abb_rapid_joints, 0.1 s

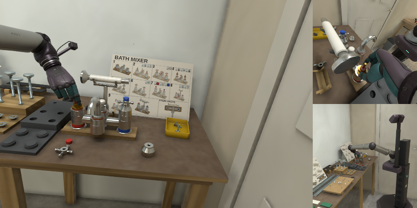R joints -55 65 -59 57 11 96 142, 585 164 128, 27 -24 -93, -58 -81 4, 15, tips 14 25 124, 15 66 126, 7 45 62, -10 43 56, -22 42 51. Torso joints 604. Base. Camera 35 -284 407, 90 23 -36, 29 -95 12
MoveAbsJ [-55.3,64.5,-58.9,57.3,10.7,96.4,141.8], vmax, fine, tool0;
g_MoveTo 15.2;
Set_thumb [13.9,25.2,123.6];
Set_index [15.3,65.7,125.7];
Set_middle [6.8,45.0,62.2];
Set_ring [-10.1,42.5,56.1];
Set_little [-22.0,42.2,51.0];
Set_torso [603.6];
Set_base [0.0,0.0,0.0];

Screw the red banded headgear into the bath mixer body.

MoveAbsJ [-66.1,55.6,-59.3,78.1,1.7,68.7,124.1], vmax, fine, tool0;
g_MoveTo 15.0;
Set_thumb [14.1,26.3,123.6];
Set_index [14.3,67.6,124.7];
Set_middle [6.9,44.0,65.2];
Set_ring [-10.1,41.5,58.1];
Set_little [-22.0,41.1,52.0];
